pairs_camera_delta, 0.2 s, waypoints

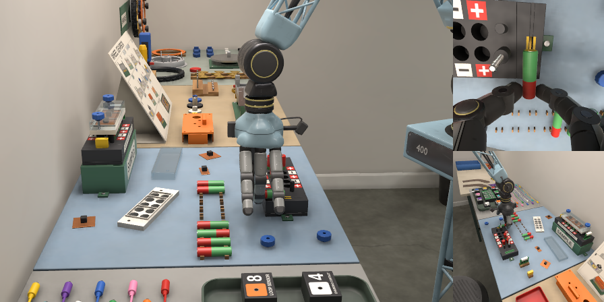R 67 84 1210, 0 95 30, 4 30 -95, 15, tips 0 -20 177, 30 123 158, 0 19 179, -30 119 162. Camera 558, 0 -94 -35

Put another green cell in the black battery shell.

position x=+2 y=-16 z=-6 grip=-15 thumb thumb_x=+0 thumb_y=+2 thumb_z=-1 index index_x=+0 index_y=-3 index_z=+3 middle middle_x=+0 middle_y=-4 middle_z=-2 ring ring_x=+0 ring_y=+2 ring_z=-2
